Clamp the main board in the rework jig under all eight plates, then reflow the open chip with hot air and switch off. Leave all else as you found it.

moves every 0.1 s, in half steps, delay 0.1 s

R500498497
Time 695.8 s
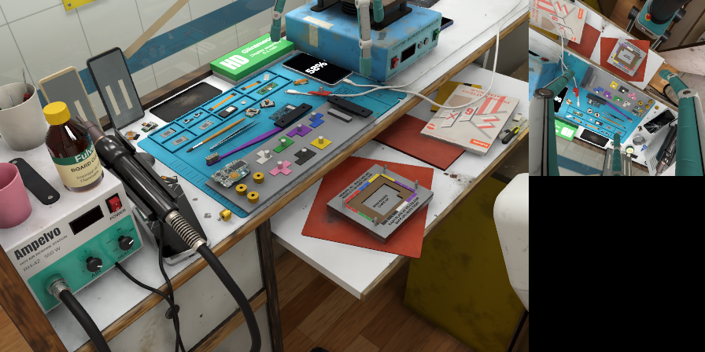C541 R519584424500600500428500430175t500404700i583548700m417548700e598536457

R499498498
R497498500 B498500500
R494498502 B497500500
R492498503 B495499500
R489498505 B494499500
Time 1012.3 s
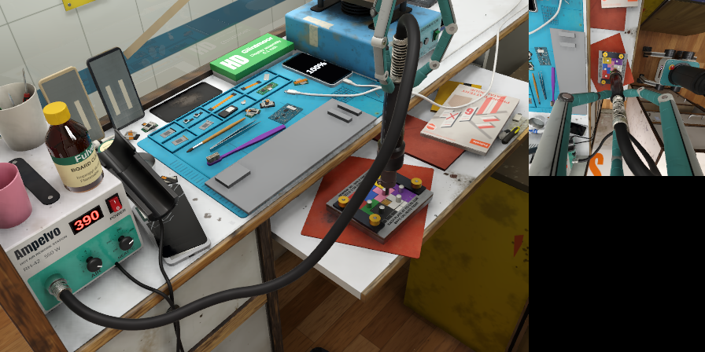C541 R536590403497600492534493406024t500483698i517510699m484509700e619548439

hold
hold
hold
hold
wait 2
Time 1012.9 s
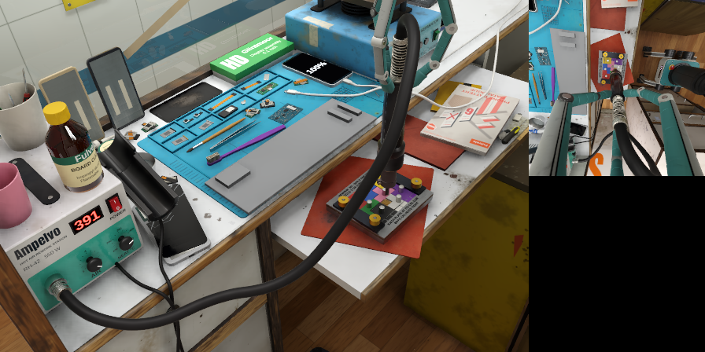C541 R536590403497600492534493406024t500483698i517510699m484509700e619548439

hold
hold
hold
hold
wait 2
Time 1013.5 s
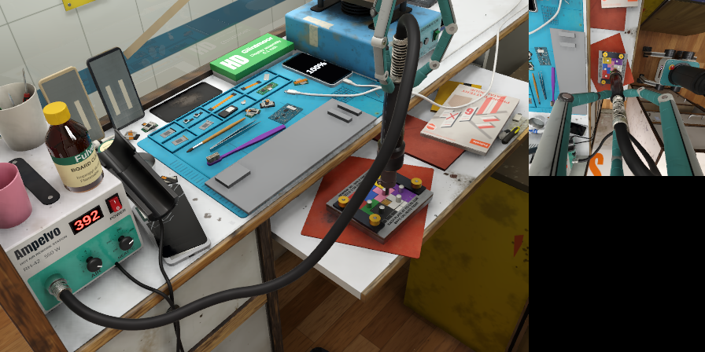C541 R536590403497600492534493406024t500483698i517510699m484509700e619548439

hold
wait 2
Rt499518495i471480486m538484480
hold
hold
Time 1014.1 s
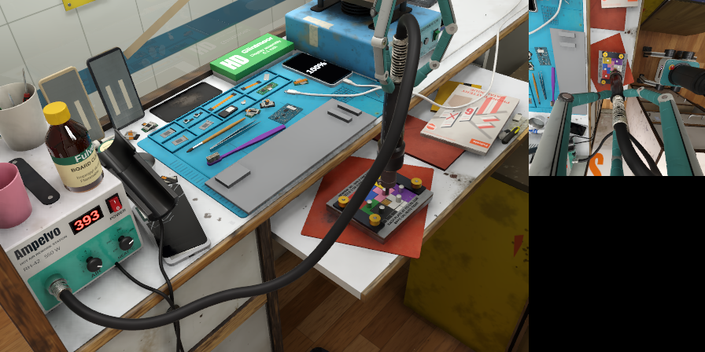C541 R536590403497600492534493406024t500483698i517510699m484510700e619548439

hold
hold
hold
hold
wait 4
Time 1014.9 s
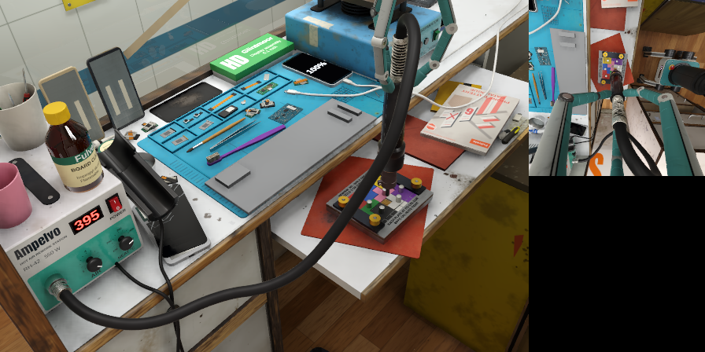C541 R536590403497600492534493406024t500483699i517510699m484510700e619548439

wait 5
Rt499519494i470482486m537484480
hold
hold
hold
hold
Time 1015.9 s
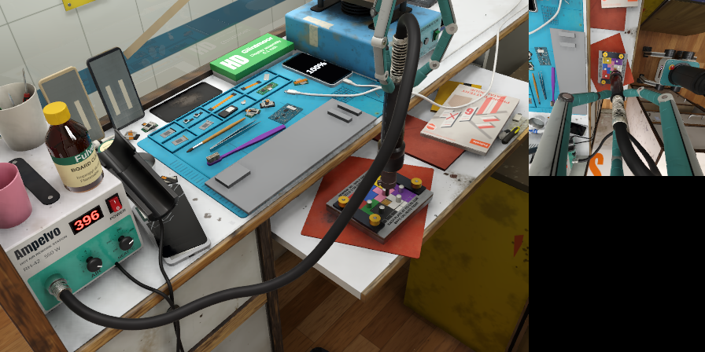C541 R536590403497600492534493406024t500483699i517510699m484509699e619548439

hold
hold
hold
hold
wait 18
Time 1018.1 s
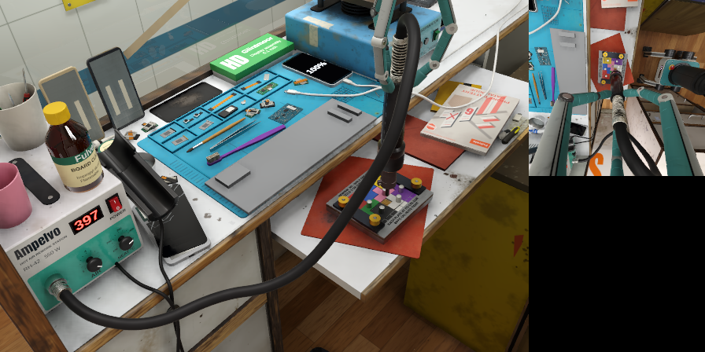C541 R536590403497600492534493406024t500483699i517510699m484509699e619548439

hold
hold
hold
hold
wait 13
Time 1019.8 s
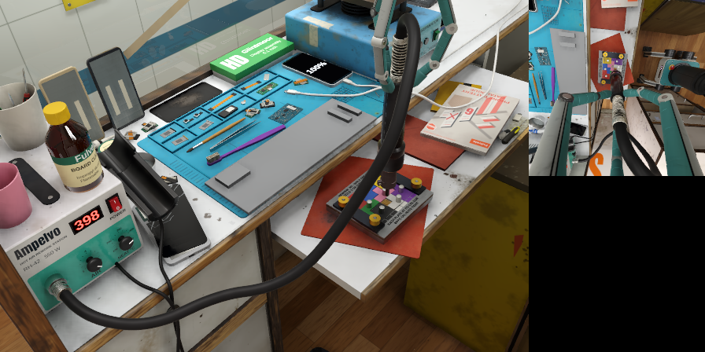C541 R536590403497600492534493406024t500483699i517510699m484509699e619548439

hold
hold
hold
hold
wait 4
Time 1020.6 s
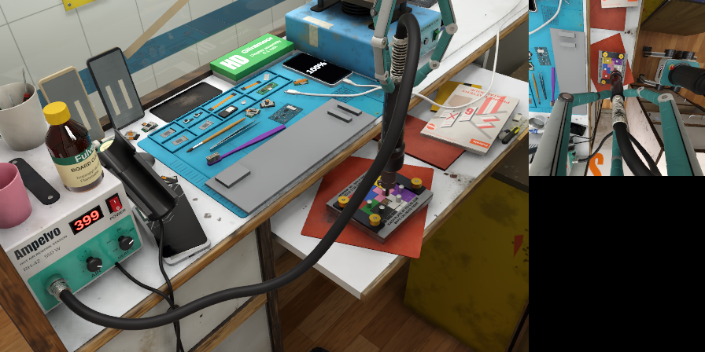C541 R536590403497600492534493406024t500483699i517510699m484509699e619548439

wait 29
R499464496509496509500e507484493
R498428494520490518500e513462481
R484392492534484530500
R467376489543478540500
R440376488554474548500e497450465
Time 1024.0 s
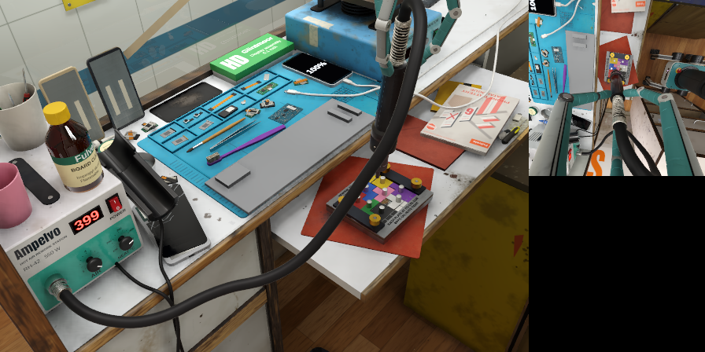C541 R535581403489599501538505408024t500483698i517510699m484509699e621543436

R417384488559472551500e488458466
R395416477560472553500e475472471
R377460462561472555500e461494483
R371516450561472555500e448516495
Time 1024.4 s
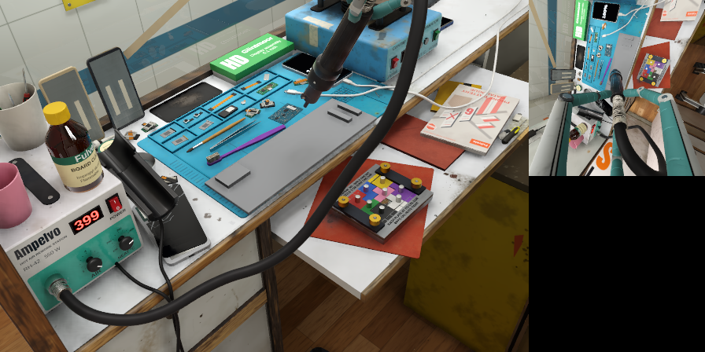C541 R521562404461588528544545422024t500483698i517510699m484510699e619534430

R374558437561472555500t499518495i470482487m536482481e436534504
R384592430561470555500e424550507
R393612429561468555500
R399624427561468555500t499519494i468485486m534481481
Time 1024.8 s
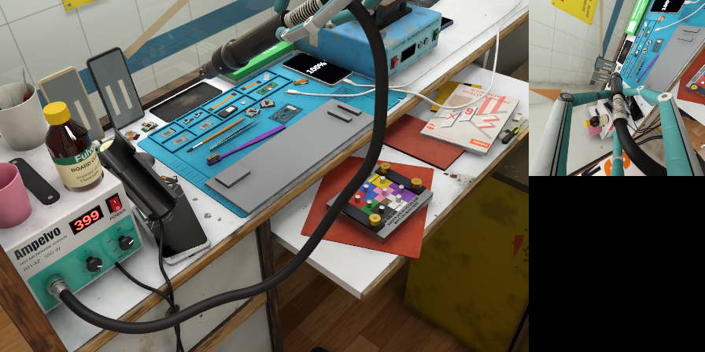C541 R498566397433557547534580451024t500483699i519509699m486511699e608537428

R404630424561470555500
R404630421559482551500t499519494i467486486m532480482
R403628422556498551500
R403622422550518550500
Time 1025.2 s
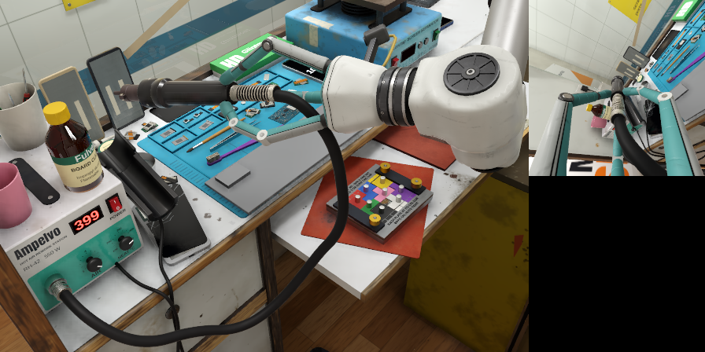C541 R479585387415517550512598487024t500482699i519508699m487510698e587550426

R405612425544532548500t499519494i466487486
R421590434532534541500e357640351
R439566445523528533500i466488486m531480483e407644390
R457548460517520524500e447660439
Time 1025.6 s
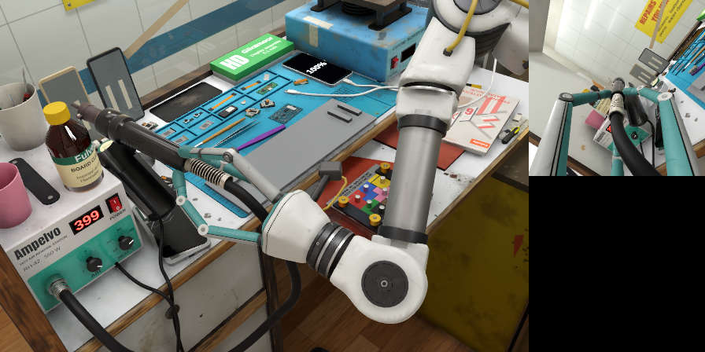C541 R463602376423481561486598514024t500482699i519508699m487510698e556572402

R475530479510514515500e477626475
Re493578493
hold
Ri466487486m531480484
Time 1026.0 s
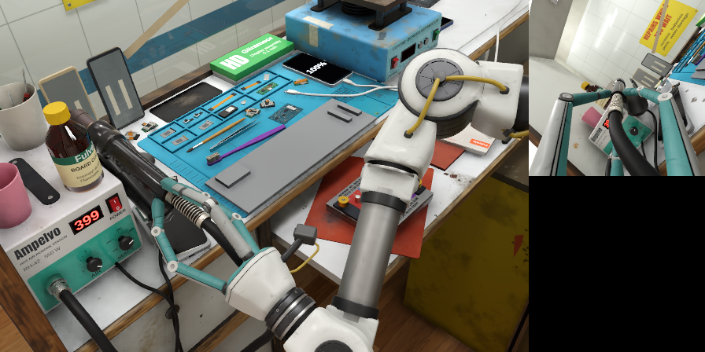C541 R458608372432468566478595522024t500482699i518509699m486509697e550592394

hold
R500498500503498500500
hold
hold
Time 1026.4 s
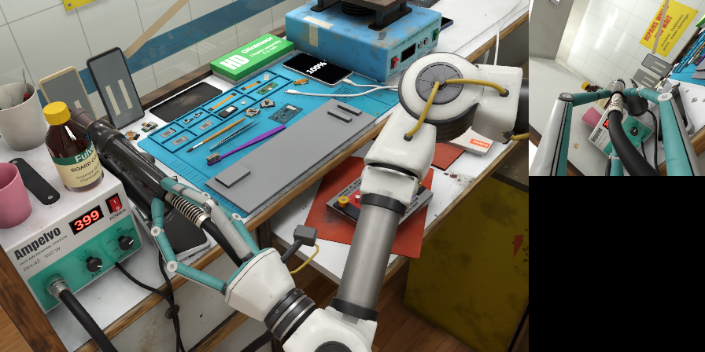C541 R458608372432468566477595523024t500482699i518509699m486509697e550593394

hold
hold
Rt500521493i466488486m531480485
R497506500500504503500e500536500
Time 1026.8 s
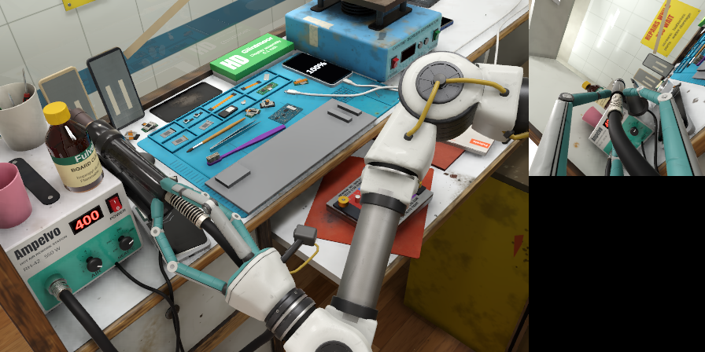C541 R458608372432467565477595523024t500482699i518509699m485509697e550593394

R494526502501510504500e499576491
R489544505501512504500e501596487
R490550507i468485486m533482484e505590489
R492542506502504503500e508572494
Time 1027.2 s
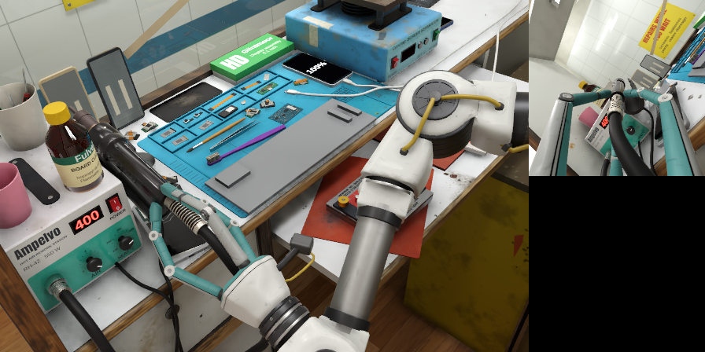C541 R457612372435467568477594524024t500482699i516511699m484507698e550602393

R495534506i469484487m533483485e510558500
R496526505e508546501
R498518504e510536503
R498510501e507526503
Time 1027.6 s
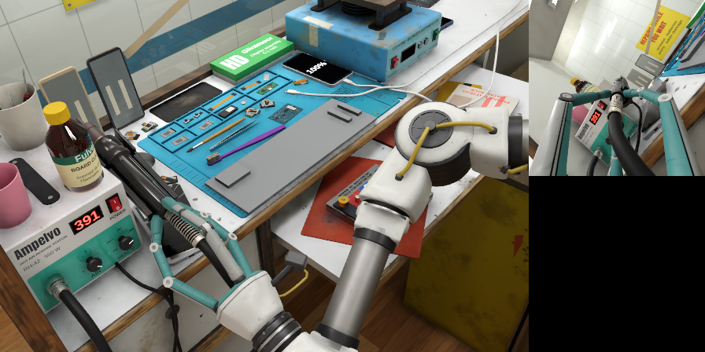C541 R456618374437465569476594525024t500482699i517511699m484508698e551612393

hold
Ri469483487m533484485
hold
R502498499
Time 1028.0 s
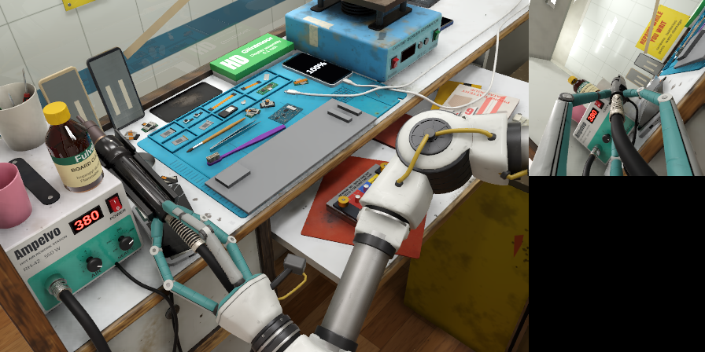C541 R456620374437465569476594525024t500482699i517510699m484508698e552615393

hold
Rt500516495i476487491m525488490
Rt500505498i492496497m509496497
Rt500499500i500501500m499500500
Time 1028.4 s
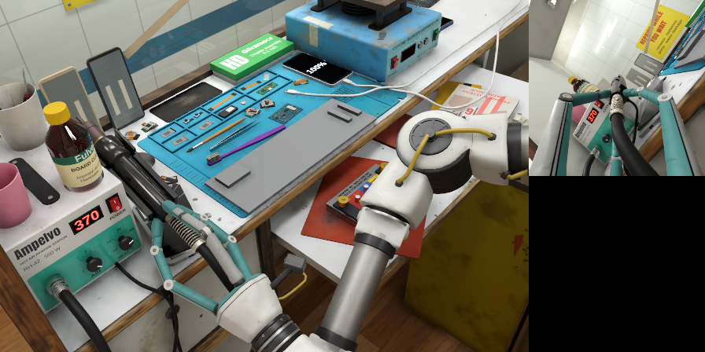C541 R456620374437465569476594525025t500482699i517510699m484508698e552615393

Rt500499500i501501500m499500500
Rt500499500i501501500m499500500
Rt500498500i501501500m499501500
Rt500494500i504503500m495503500
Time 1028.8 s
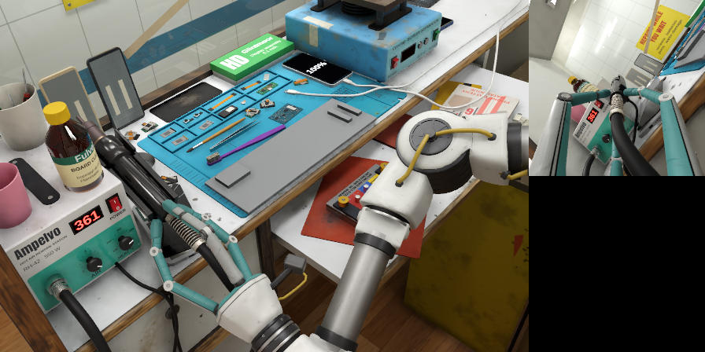C541 R456620374437465569476594525029t500480699i519511699m482510698e552615393

Rt500491500i507505500m492505501
Ri505503500
hold
Ri501500500
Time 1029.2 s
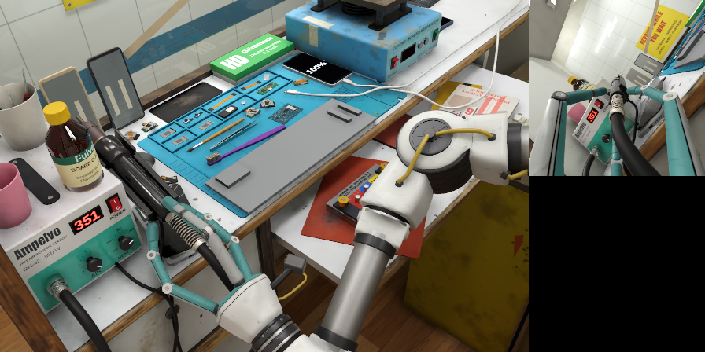C541 R456620374437465569476594525046t500471699i526515699m475514699e552615393

R504492495
R507484493e505510504
R512472486e507516507
R516462484499500498500e510520510
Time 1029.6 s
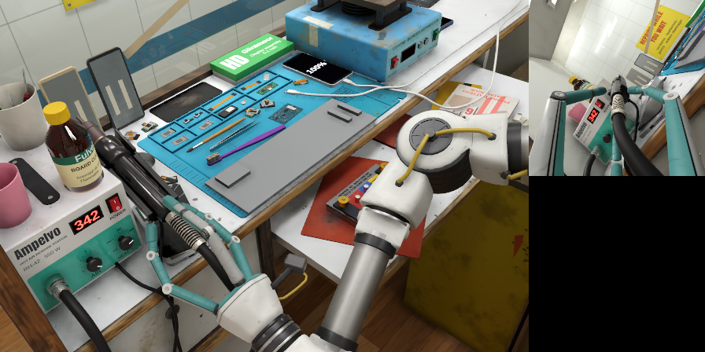C541 R456619374437465569476594525047t500470699i526515699m474514699e552615393

R516452481494494495500e514518520
R513446481486486490500e519516530
R505442479477476485500e523512540
R493444473469468480500e521502544
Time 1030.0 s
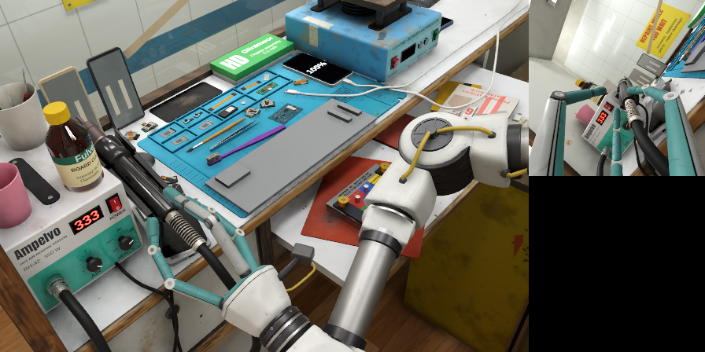C541 R458613371434470568478595521047t500470699i526515699m474514699e554618396

R476454470463462475500
R462464468460456472500
R453474472459456470500
R449482480461458473500
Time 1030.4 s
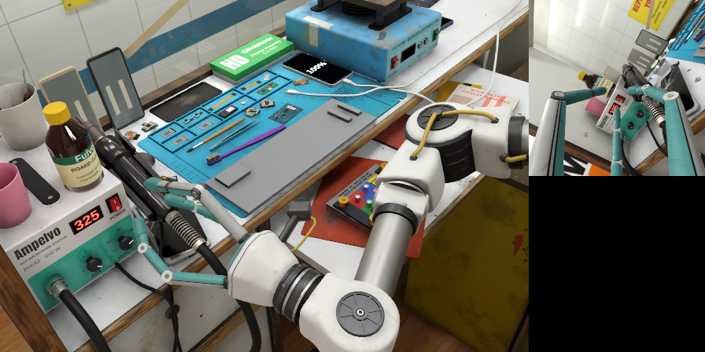C541 R454607366418493557490599498047t500470699i526515699m474515699e557617402

R449488490468466479500
R453494499475474486500
R468496503486484490500
R482498503
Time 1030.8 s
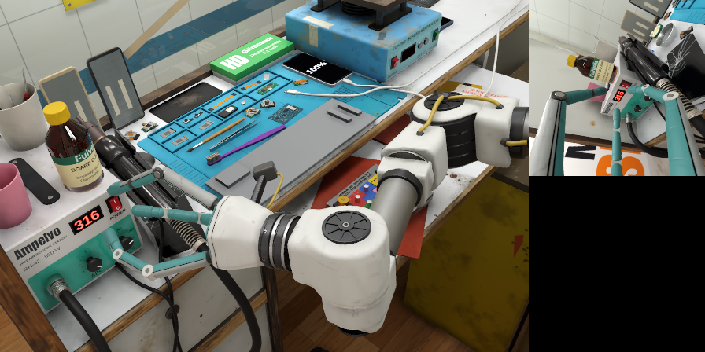C541 R444606363409514539506597478047t500470699i526515699m474515699e560616407

hold
hold
hold
R495498503
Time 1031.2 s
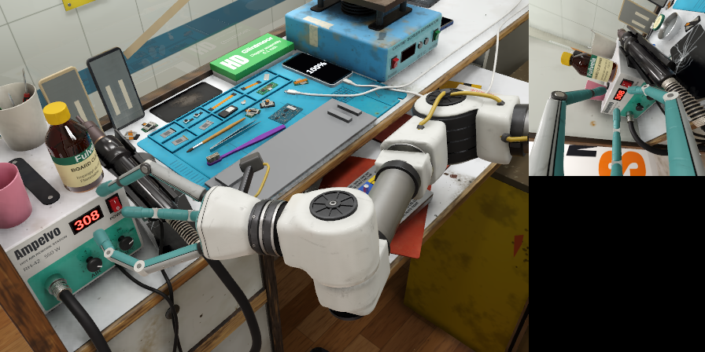C541 R442606363408517535509596475047t500470699i526515699m474515699e560615408

R490500510
R486502512
R488504511
R491504509
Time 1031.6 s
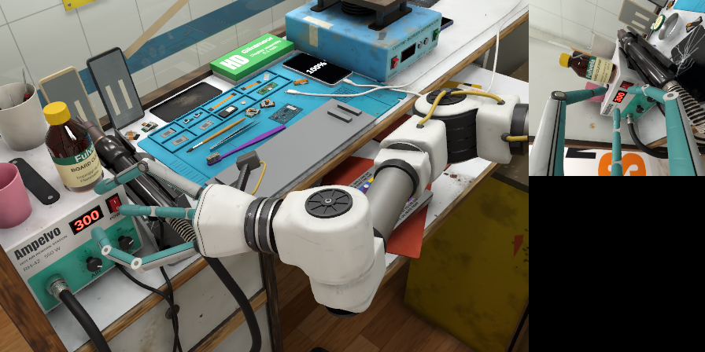C541 R441607364408517535509596475047t500470699i526515699m474515699e560615409

R490508510
R490510510
R490512510i505502502
Ri508503503
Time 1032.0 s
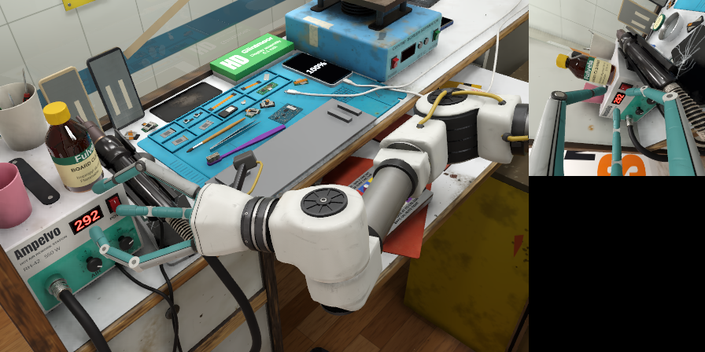C541 R440608365408517535508596475044t500470699i521513697m474515699e561616409

Ri509504504
Ri511504504
Ri512505504
Ri513505504
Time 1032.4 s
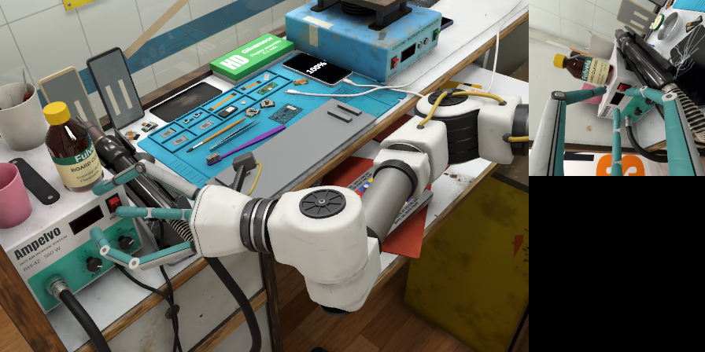C541 R440608366408517535509596475044t500470699i521514698m474515699e561616409

Ri513504503
R502500499i513504503
R518494487i514504503
R542476473i514504503
R565452461i509503501
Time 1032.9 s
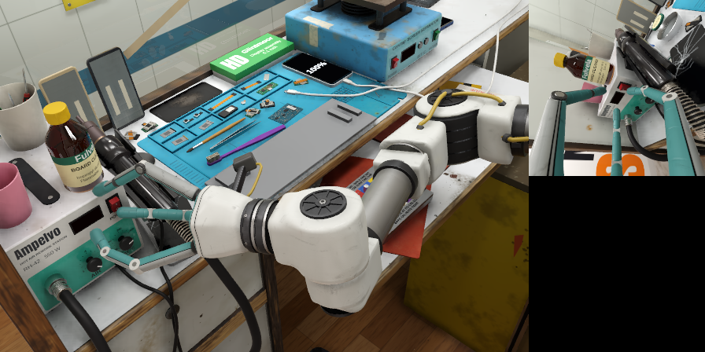C541 R440608365408518535509596475049t500470699i528516701m474515699e561616409

R577428460i501501499
R577416470i493498498
R566414482i491497498
R553422489
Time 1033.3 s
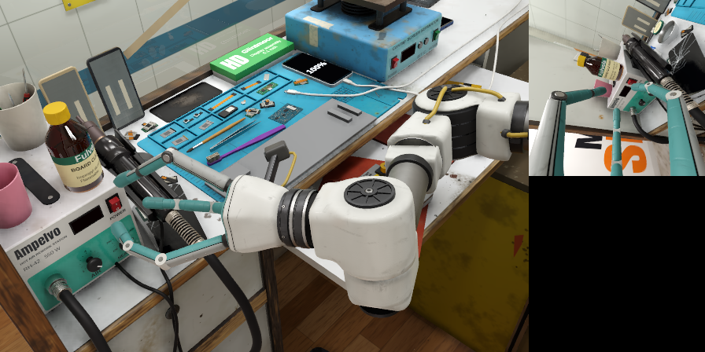C541 R451599360408517535509596475052t500470699i533518701m474515699e560613409

R539440492i497499499
hold
hold
hold
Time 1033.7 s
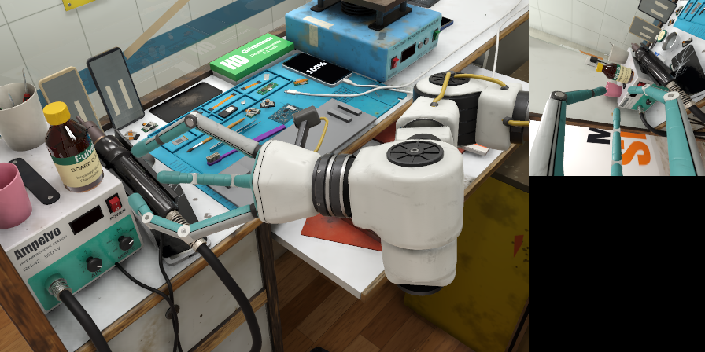C541 R459588358408517535509596475048t500470699i527515699m474515699e559609410

hold
hold
hold
hold
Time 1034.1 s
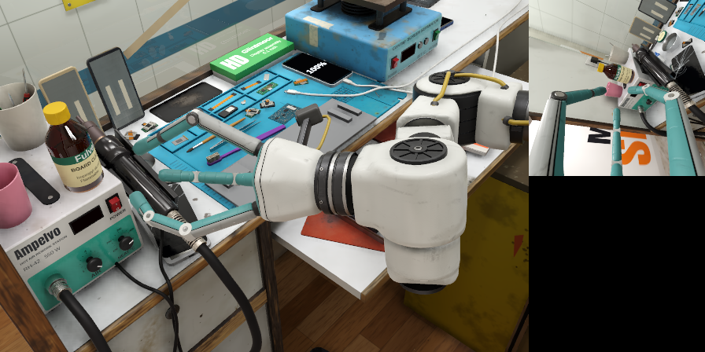C541 R459588358408517535508596475048t500470699i527515699m474515699e559608409

R500498497
hold
hold
hold
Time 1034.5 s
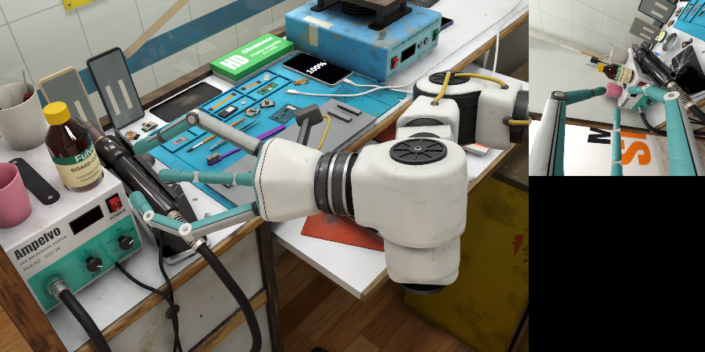C541 R459588358408517535508596475048t500470699i527515699m474515699e559608409

done
